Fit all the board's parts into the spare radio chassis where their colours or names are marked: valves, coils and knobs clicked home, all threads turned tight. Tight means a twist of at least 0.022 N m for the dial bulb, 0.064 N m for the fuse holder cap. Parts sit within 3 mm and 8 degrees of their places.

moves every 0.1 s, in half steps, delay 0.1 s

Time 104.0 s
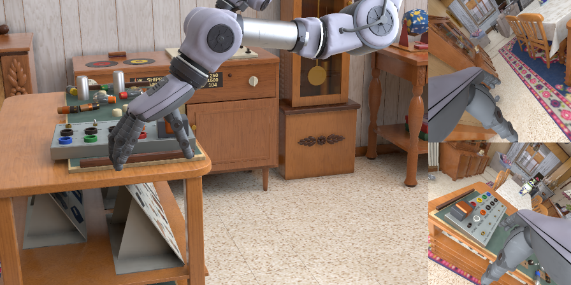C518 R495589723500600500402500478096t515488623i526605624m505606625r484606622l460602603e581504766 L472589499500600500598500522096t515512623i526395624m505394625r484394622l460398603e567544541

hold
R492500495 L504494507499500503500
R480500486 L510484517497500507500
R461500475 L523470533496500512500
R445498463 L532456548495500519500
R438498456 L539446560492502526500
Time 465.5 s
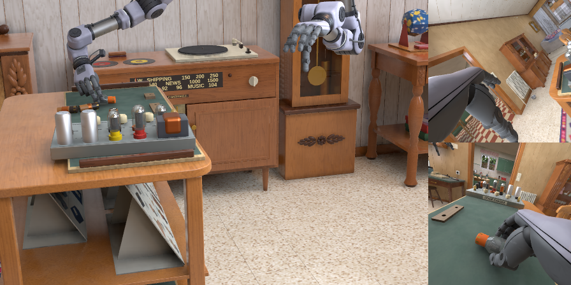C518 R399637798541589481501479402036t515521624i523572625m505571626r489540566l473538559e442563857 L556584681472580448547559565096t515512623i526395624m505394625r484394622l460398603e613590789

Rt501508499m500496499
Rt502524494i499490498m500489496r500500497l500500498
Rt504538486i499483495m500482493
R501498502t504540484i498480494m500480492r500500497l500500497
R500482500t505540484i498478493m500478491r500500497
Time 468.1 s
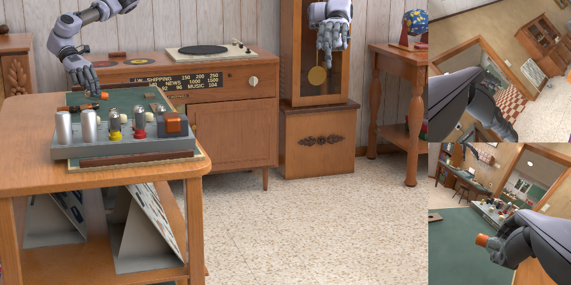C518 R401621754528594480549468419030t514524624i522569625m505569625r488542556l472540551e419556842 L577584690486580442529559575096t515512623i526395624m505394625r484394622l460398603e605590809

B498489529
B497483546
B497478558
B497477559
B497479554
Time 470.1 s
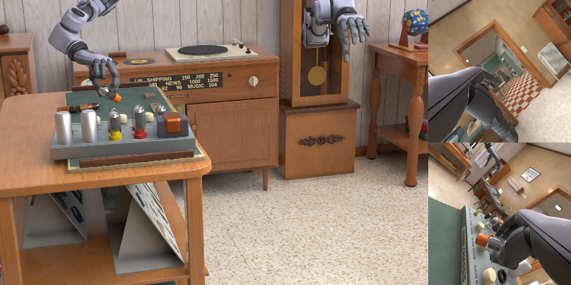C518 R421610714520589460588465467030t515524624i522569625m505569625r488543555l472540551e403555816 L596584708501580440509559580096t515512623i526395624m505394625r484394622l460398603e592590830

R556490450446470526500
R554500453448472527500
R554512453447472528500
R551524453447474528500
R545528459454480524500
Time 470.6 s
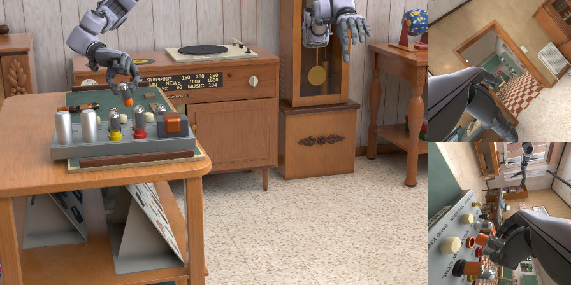C518 R435607700516564425598484507030t515524624i522569625m505569625r488543555l472541550e414567811 L596584708501580440509559580096t515512623i526395624m505394625r484394622l460398603e592590830

R536530466461484517500
R521534480475492508500
R510532489488496503500
R503520498497498502500
R500506500
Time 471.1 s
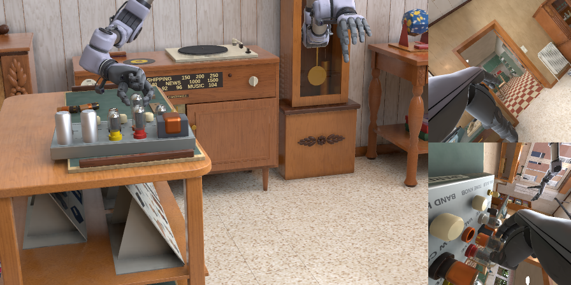C518 R444615691519541411598501522030t515524624i522569625m505569625r488543555l472541550e425576805 L596584708501580440509559580096t515512623i526395624m505394625r484394622l460398603e592590830

hold
Rt505540482m500480492
R500500500
hold
R498500501
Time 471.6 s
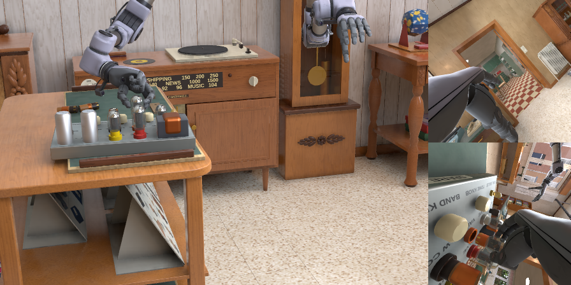C518 R444616691519542411597502522030t515524624i522569625m505569625r488543555l472541550e426576805 L596584708501580440509559580096t515512623i526395624m505394625r484394622l460398603e592590830

hold
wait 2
R499508498502500503500
R499514498503500505500
hold
hold
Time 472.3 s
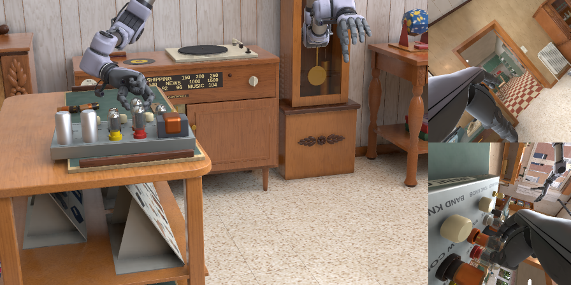C518 R443618691519543412597504522030t515524624i522569625m505569625r488543555l472541550e427577804 L596584708501580440509559580096t515512623i526395624m505394625r484394622l460398603e592590830

R500500500t504540483
hold
hold
hold
R500500500
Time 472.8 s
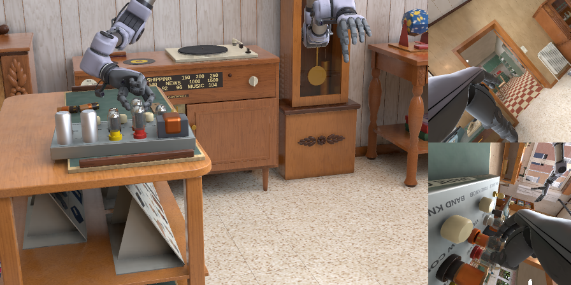C518 R443618691518543412597504522030t514524624i522569625m505569625r488543555l472541550e427577804 L596584708501580440509559580096t515512623i526395624m505394625r484394622l460398603e592590830

R500502500
R500508500
R501514502
hold
hold
R498504501
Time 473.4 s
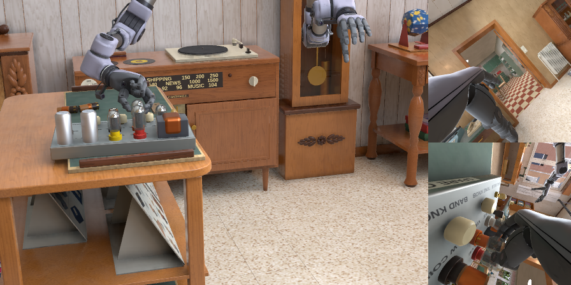C518 R444619691519543412597504522030t512524624i522569625m505569626r488543555l472541550e428577804 L596584708501580440509559580096t515512623i526395624m505394625r484394622l460398603e592590830

hold
hold
hold
Rt509540483m500478491
R498496501
R498488501502500499500
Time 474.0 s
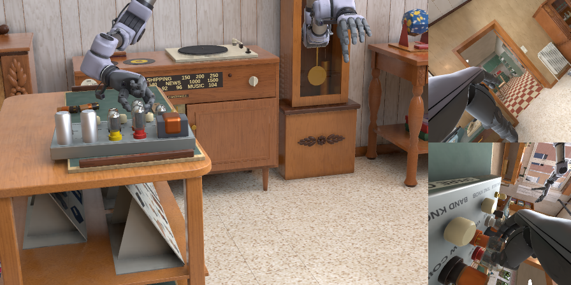C518 R444619691519543412597504522030t512524624i522569625m505570626r488543555l472541550e428577804 L596584708501580440509559580096t515512623i526395624m505394625r484394622l460398603e592590830

R500482500
R499482498
R499488498
hold
hold
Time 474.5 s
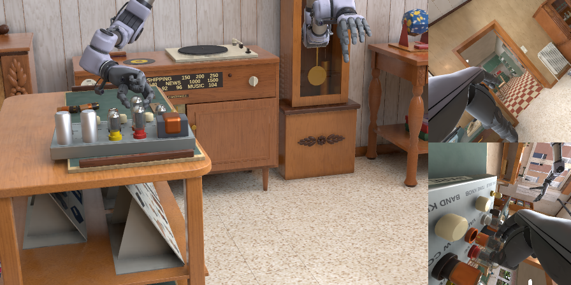C518 R443616691519544412597503522030t516524624i522569625m505568626r488543555l472541550e426576804 L596584708501580440509559580096t515512623i526395624m505394625r484394622l460398603e592590830

hold
R502508499
R502516499499500503500
R502512499
Rt504540483m500480492
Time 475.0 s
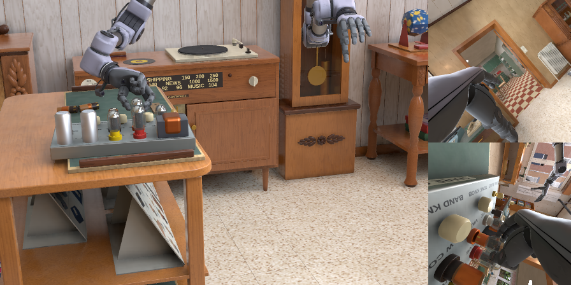C518 R444618691518543412597504522030t516524624i522569625m505568626r488543555l472541550e427577804 L596584708501580440509559580096t515512623i526395624m505394625r484394622l460398603e592590830

hold
hold
R500508500
R500514500
R500510500
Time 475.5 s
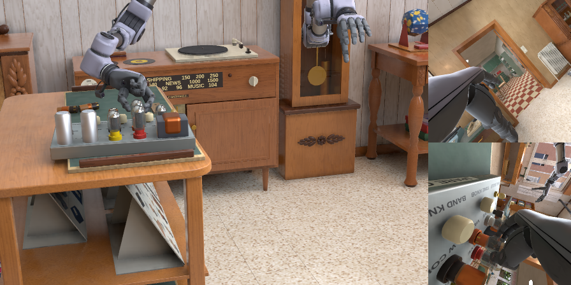C518 R444619691518544412597504522030t515524624i522569625m505569626r488543555l472541550e428577804 L596584708501580440509559580096t515512623i526395624m505394625r484394622l460398603e592590830

hold
hold
R500506500
R501512502
R499516503
R496518505
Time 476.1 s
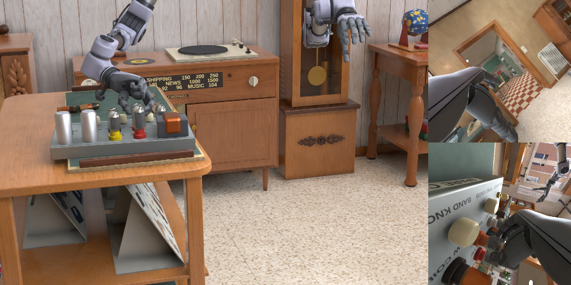C518 R444621691518543412597504522030t515524624i522569625m505569626r488543555l472541550e429578803 L596584708501580440509559580096t515512623i526395624m505394625r484394622l460398603e592590830

R495524508
R495528508501502502500
R494528509m500478490
hold
hold
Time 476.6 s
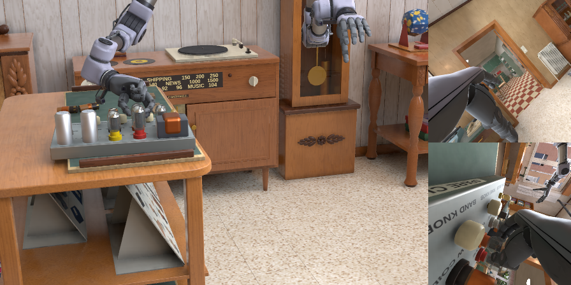C518 R444623691519541411597504522030t512524624i522569625m505569626r488543555l472541550e429578803 L596584708501580440509559580096t515512623i526395624m505394625r484394622l460398603e592590830

R497522507
R498514504
R499506503
R500498500
R501492497
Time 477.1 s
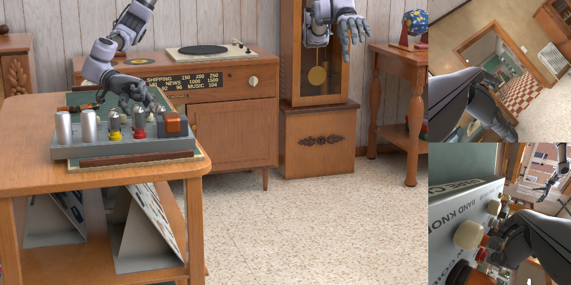C518 R444622691518542411598503522030t513524624i522569625m505569625r488543555l472541550e429578804 L596584708501580440509559580096t515512623i526395624m505394625r484394622l460398603e592591830

R501492497
hold
Rt504540483m500479491
hold
Rt502531489i499484495m500484493
R500496500t500511498i500495499m500494498
R500500500t500499500i500501500m500501500
R500500500
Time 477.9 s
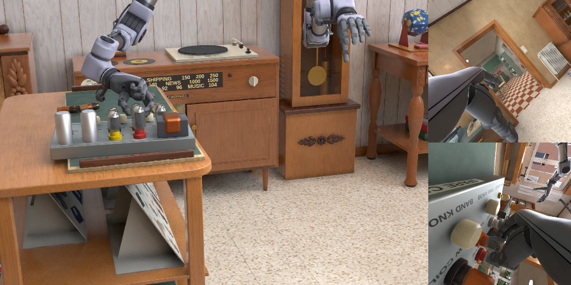C518 R444622691518543412597505522031t515523624i522569625m505568625r488543555l472541550e429578803 L596584708501580440509559580096t515512623i526395624m505394625r484394622l460398603e592591830

Ri500501500m500501500
Rt500500499i500501500m500501500
R498498501t500498500i500503500m500503500
R500482500t500494500i501507500m500506500r500499503l500499503
R501464502t500492500i501509500m500509500r500497506l501498505
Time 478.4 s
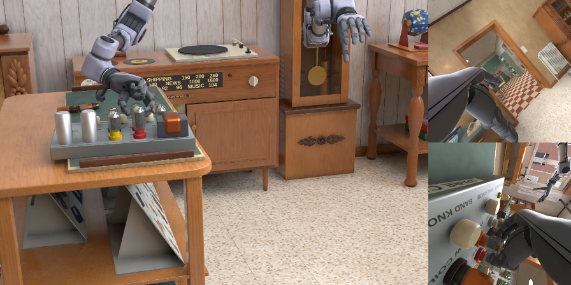C518 R444621691518543411598505522037t515520624i523572625m505571626r488543555l472541550e429578804 L596584708501580440509559580096t515512623i526395624m505394625r484394622l460398603e592590830

R501448502t500495500i501506500m500506500r500497507l501497506
R497438502503500501500t500504500i500497500m500496500r500498508l501498507
R493432507507502500500t500507500m500494499
R486434516513504499500
R474454530526510496500t500501500i500499500
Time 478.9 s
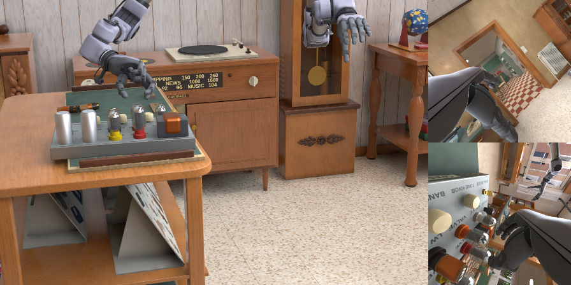C518 R443607692517546413598504521042t515518624i523576626m505574626r489540565l473537559e422574807 L596584708501580440509559580096t515512623i526395624m505394625r484394622l460398603e592590830

R463480543537516492500t500507499i500496499m500496499r500500499l500500499
R453498554545520482500t500499500i500498500m500500501r500500501l500501500
R443508560551524476500t500503500i500498500m500499500r500501500
R440512563551530472500t500498501m500502501r500500501
R440514563550532470500
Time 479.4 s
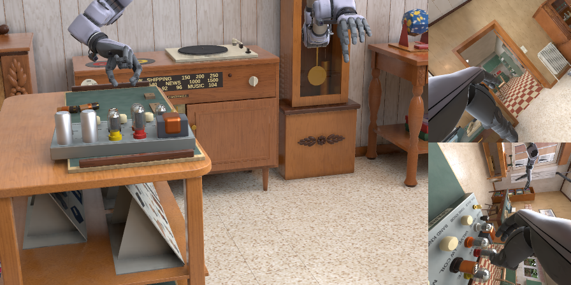C518 R432602705512573432599487504035t515522624i523573625m505572625r489540566l473538559e407560815 L596584708501580440509559580096t515512623i526395624m505394625r484394622l460398603e592590830

R440514563549534473500m500501500l500499500
R438514564549536473500
R439516565548536475500
R440516563546534476500
R438516564546536479500
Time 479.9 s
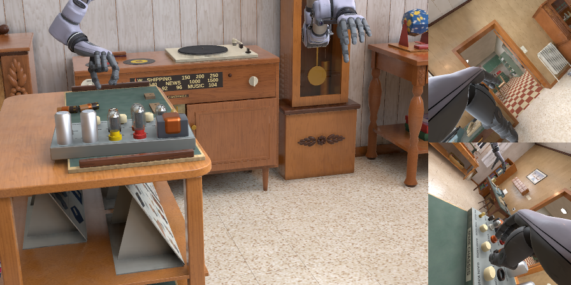C518 R416607724517593466587470461036t515521625i523572625m505572625r489540566l473537560e395539821 L596584708501580440509559580096t515512623i526395624m505394625r484394622l460398603e592590830

R436518567546540479500
R433518571546542479500
R433518571544542480500
R431520575544544480500
R429522579544546480500
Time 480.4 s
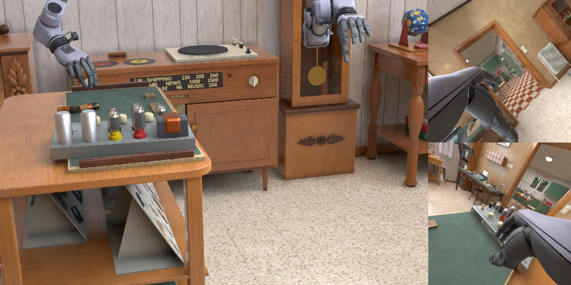C518 R399612744530595498559480422036t515521625i523572625m505572625r489540566l473537560e390523821 L596584708501580440509559580096t515512623i526395624m505394625r484394622l460398603e592590830

R427522580542548481500
R425522581539550483500
R429522579536548485500
R434522573533542485500
R447530558525534487500
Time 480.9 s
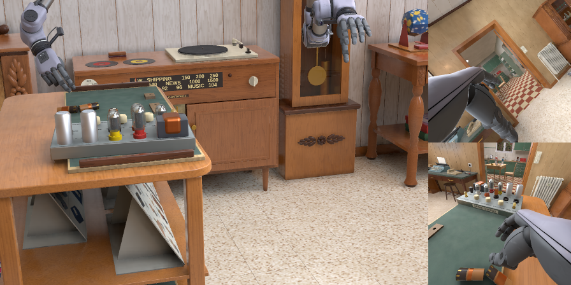C518 R379618767550585514515507401036t515521625i523572625m505572625r489540566l473537560e389519822 L596584708501580440509559580096t515512623i526395624m505394625r484394622l460398603e592590830

R462538542517524490500
R483542522509512495500
R495538508503504498500
R500524500
hold
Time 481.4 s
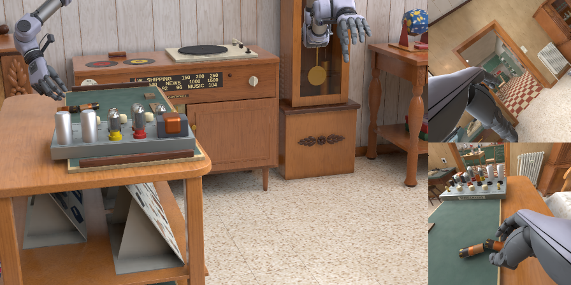C518 R371627777561578514496521402036t515521625i523572625m505572625r489540566l473537560e394535827 L596584708501580440509559580096t515512623i526395624m505394625r484394622l460398603e592590830

hold
hold
R497514490
R493528481499502503500
R497540480
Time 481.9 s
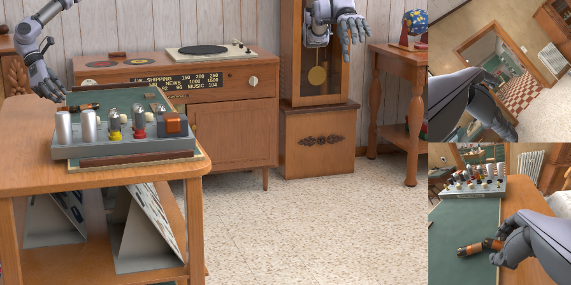C518 R371629776560578515497521402036t515521625i523572625m505572625r489540566l473537560e395539826 L596584708501580440509559580096t515512623i526395624m505394625r484394622l460398603e592590830

R498544489t500503500i500498500m500499500
R499538494t500506500i500495500m500495500
R501528497
R500516500t500506500i500495500m500495500
Rt500505500i500495500m500495500
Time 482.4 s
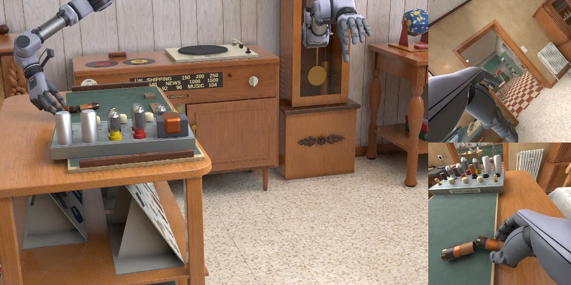C518 R370639773560579514495520402028t515526625i522569625m505569625r489540566l473537560e401551816 L596584708501580440509559580096t515512623i526395624m505394625r484394622l460398603e592590830

Rt500505500i500495500m500495500
Rt500505500i500495500m500495500
Rt500508498i500496499m500497499
Rt502524491i499489496m500491495r500500497l500500498
Rt504537482i499483493m500484492
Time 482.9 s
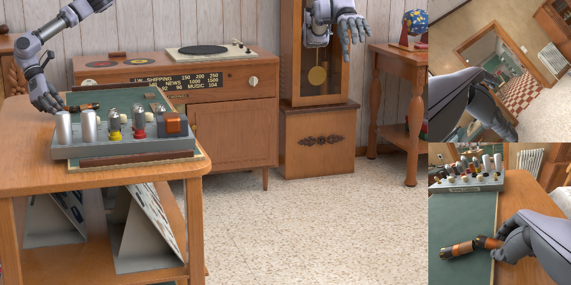C518 R370639773560579514496520402020t515529625i522564626m505564626r489540566l473537560e401551815 L596584708501580440509559580096t515512623i526395624m505394625r484394622l460398603e592590830

Rt505540479i498480492m500481490r500500497l500500497
R499496498i498478492m500480491r500500497
R499480498r500500497l500500498
R498462501m500480490r500500497l500500498
R500446500i498478491m500479490r500500497l500500498
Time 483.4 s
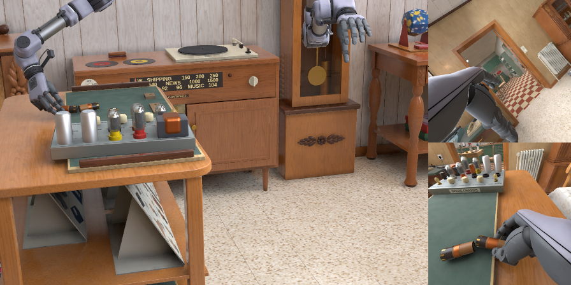C518 R370638773560579514495520402016t514533624i522564625m505564625r489540562l473537557e400550818 L596584708501580440509559580096t515512623i526395624m505394625r484394622l460398603e592590830

R504434495497498499500
R508428486491492501500t507538481r500501497l500501498
R513430476485484502500
R524436455475472501500
R531440436466458502500r500501499l500501498
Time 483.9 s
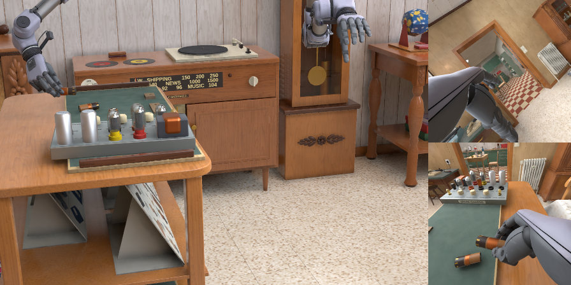C518 R372621770557581513501515401016t514533624i522564625m505564625r488541557l473538553e392530825 L596584708501580440509559580096t515512623i526395624m505394625r484394622l460398603e592590830

R536450429460452503500
R539454422456450508500
R540462424456452513500r500502499l500501499
R540468427457454517500
R538476428454458521500
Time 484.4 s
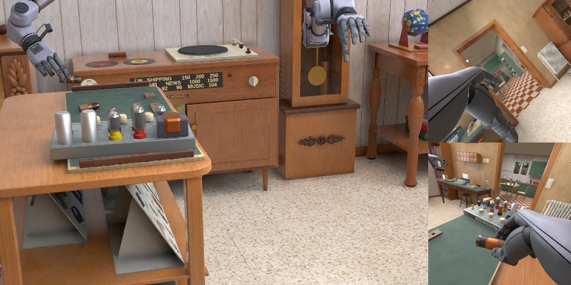C518 R381607750547588505544482412016t514533624i522564625m505564625r488542556l472539551e392532820 L596584708501580440509559580096t515512623i526395624m505394625r484394622l460398603e592590830

R537480430454460524500
R537484430452460525500
R537486430452462525500
R539490429451464527500
R539494429449468528500
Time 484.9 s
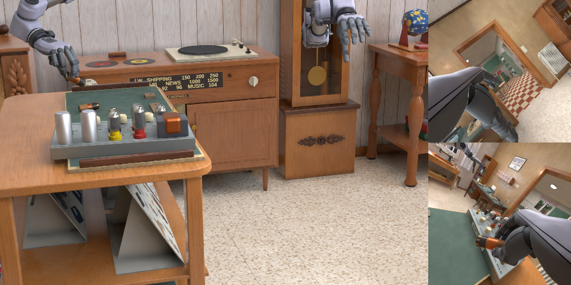C518 R390602730529593479578464449016t514533624i522564625m505564625r488543556l472540551e395539814 L596584708501580440509559580096t515512623i526395624m505394625r484394622l460398603e592590830

R538498428449470528500
R540502424448470530500
R543510420449474531500
R543516417450476533500
R542524416452480532500
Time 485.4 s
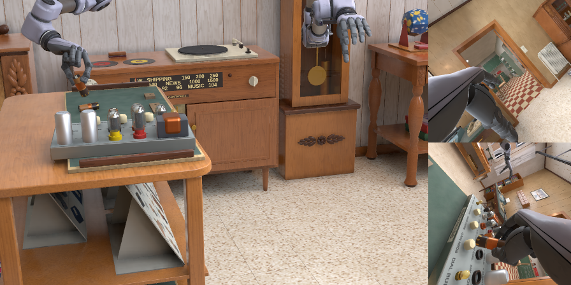C518 R401602708515580442597476491016t515533624i522564625m505564625r488543556l472540551e402551806 L596584708501580440509559580096t515512623i526395624m505394625r484394622l460398603e592590830

R542532416452484529500
R534542433462490523500
R522548456474494516500
R510544478485498507500t508538480l500501500
R504538491
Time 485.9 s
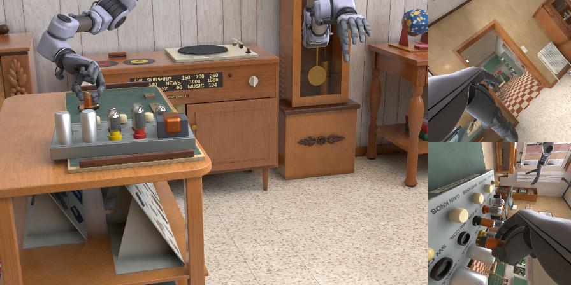C518 R410609688508558419600498509016t515533624i522564625m505564625r488543556l472540551e415564794 L596584708501580440509559580096t515512623i526395624m505394625r484394622l460398603e592590830

R501524497498502501500
hold
hold
R498500501
hold
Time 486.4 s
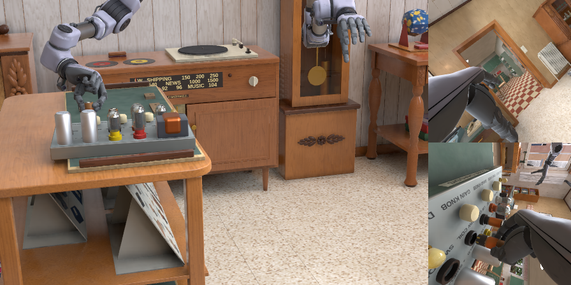C518 R411616686507554416600501509016t518532624i522564625m505563625r488543556l472541551e417565792 L596584708501580440509559580096t515512623i526395624m505394625r484394622l460398603e592590830

R500502500505500504500t504539480
R499504498507500507500
R500506496507500507500
R498506497506500506500
R499504498505500504500
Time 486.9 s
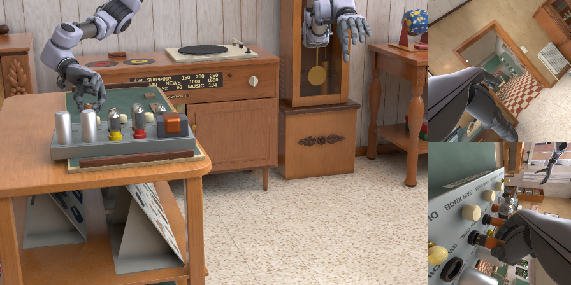C518 R410617686504558419599505509016t517532624i522564625m505563625r488543556l472541551e418566791 L596584708501580440509559580096t515512623i526395624m505394625r484394622l460398603e592590830

hold
Rt503538480m500482490
hold
hold
hold
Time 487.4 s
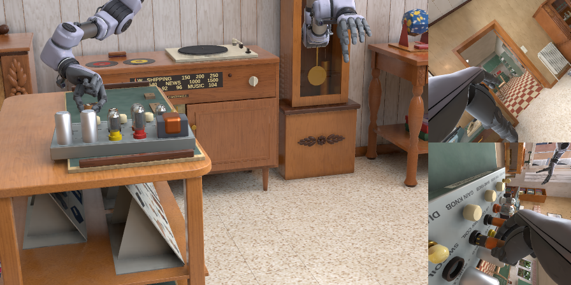C518 R410617686504560420599506509016t515532624i522564625m505563625r488543556l472541551e419566790 L596584708501580440509559580096t515512623i526395624m505394625r484394622l460398603e592590830

hold
R503500501
hold
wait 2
R502500499
R503504501
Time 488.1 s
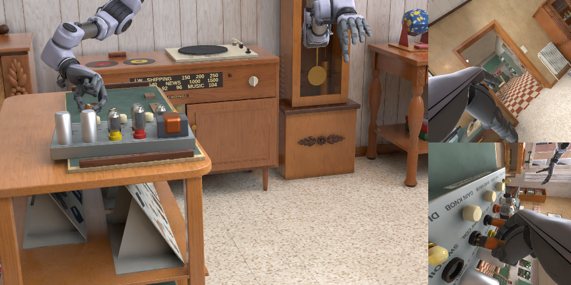C518 R410617686504560420599506509016t515532624i522563625m505563625r488543556l472541551e419566791 L596584708501580440509559580096t515512623i526395624m505394625r484394622l460398603e592590830

R503510501
R501514502
R500510500
R500504500
hold
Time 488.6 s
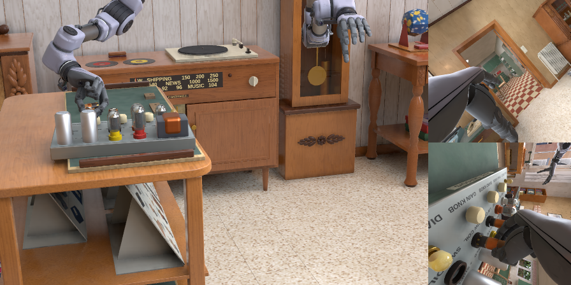C518 R411620686504560420599506509016t515532624i522563625m505563625r488543556l472541551e420567790 L596584708501580440509559580096t515512623i526395624m505394625r484394622l460398603e592590830

hold
R500506500
R500512500
R499514503
R499516505
R498520508
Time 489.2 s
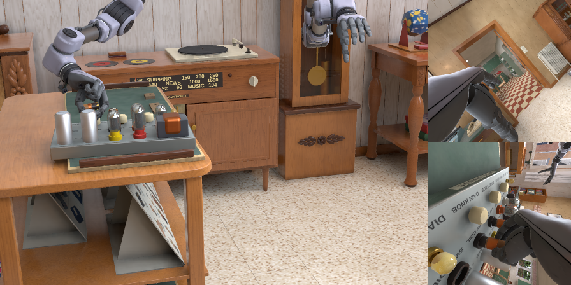C518 R411621686504559420599506509016t514532624i522563625m505563624r488543556l472541551e420567789 L596584708501580440509559580096t515512623i526395624m505394625r484394622l460398603e592590830

R499524510t507539480m500481491
R499524510
R502522511503500501500
hold
hold
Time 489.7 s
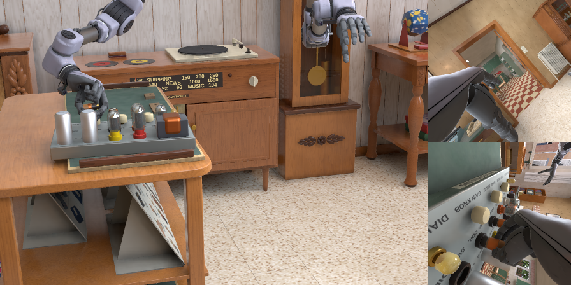C518 R411622686504558419599505509016t514531624i522563625m505563624r488543556l472541551e420567789 L596584708501580440509559580096t515512623i526395624m505394625r484394622l460398603e592590830

R501514509
R501506506
R502498503
R503492501
Rt505541480i498480493m500483492
R501494502
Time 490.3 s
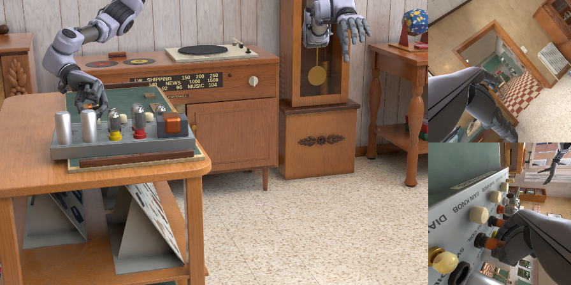C518 R411622686504559420599506509016t515531624i522563625m505562624r488543556l472541551e420567789 L596584708501580440509559580096t515512623i526395624m505394625r484394622l460398603e592591830

hold
hold
R500498500t503532486i499485494m500487494
R500500500t501511497i500495499m500495499
Rt500499500i500501500m500501500
hold
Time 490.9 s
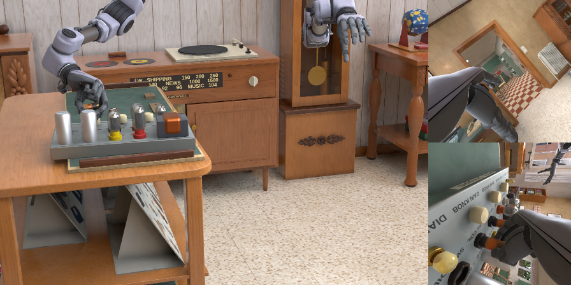C518 R411621686504559420599506509018t515530625i522563625m505563625r488543556l472541551e420567789 L596584708501580440509559580096t515512623i526395624m505394625r484394622l460398603e592590830

Ri500501500
R500498500t500500499i500501500m500501500
R500482500t500498499i500503500m500503500
R500462500t500493499i501507500m500507500r500499503l500499502
R498444504502500499500t500491500i501508500m500510501r500497506l501498505
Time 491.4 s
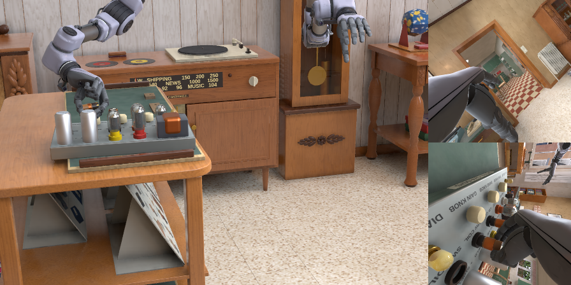C518 R411619686504559420599506509024t515527624i522566625m505566625r488543556l472541551e420567790 L596584708501580440509559580096t515512623i526395624m505394625r484394622l460398603e592590830

R496436509504502500500t500494500i501505500m500507500r500497506l501497505
R494438520512504497500t500498500m500503500r500498506l500498506
R491452538521508492500t500501500m500499500r500499505
R482474563534514486500l500500503
R476500583544518480500r500500502
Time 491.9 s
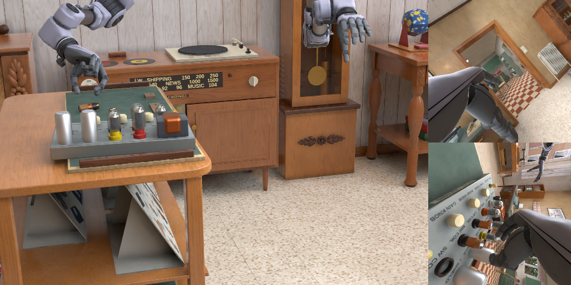C518 R409604693502569428600501504037t515520624i523572626m505573625r489540565l473538558e411562798 L596584708501580440509559580096t515512623i526395624m505394625r484394622l460398603e592590830

R473512594547524474500
R470516598548528468500
R470518600550530467500
R467518604550532467500
R466520605550534470500
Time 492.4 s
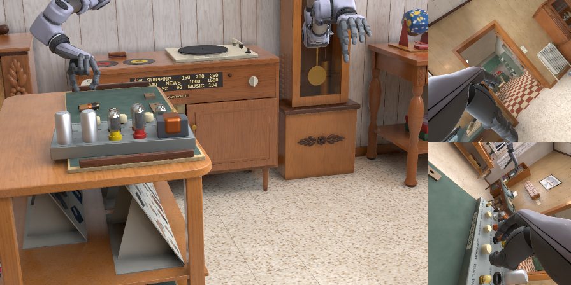C518 R402608718509591460596481478036t515521624i523572626m505572625r489540566l473538559e400549813 L596584708501580440509559580096t515512623i526395624m505394625r484394622l460398603e592590830

R465520608552536473500
R466522610553536475500
R467522607551534476500
R467522607549536477500
R467522607549536480500
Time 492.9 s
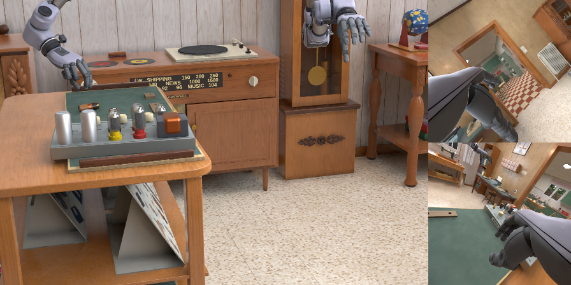C518 R394614749527596500575479438036t515521624i523572626m505572625r489540566l473538559e392532822 L596584708501580440509559580096t515512623i526395624m505394625r484394622l460398603e592590830

R467524607547534481500
R470524598541530479500
R477530577532522483500
R482538555522514486500
R492540529512508493500
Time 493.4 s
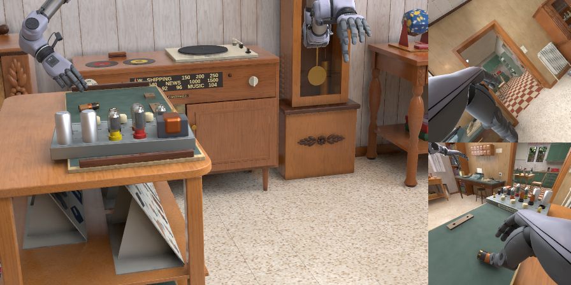C518 R386622778550583526549498413036t515521624i523572626m505572625r489540566l473538559e392530826 L596584708501580441509559580096t515512623i526395624m505394625r484394622l460398603e592590830

R499538510505502497500
R499524503
hold
hold
hold
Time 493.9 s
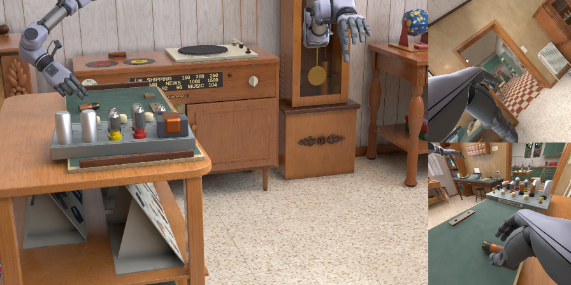C518 R386628781553580528547499412036t515521624i523572626m505572625r489540566l473538559e396541826 L596584708501580440509559580096t515512623i526395624m505394625r484394622l460398603e592590830

R506514491501500502500
R511528484501502502500
R509538485
R505542492t500501500i500498500m500498500
R502536496t500505500i499494500m500495500
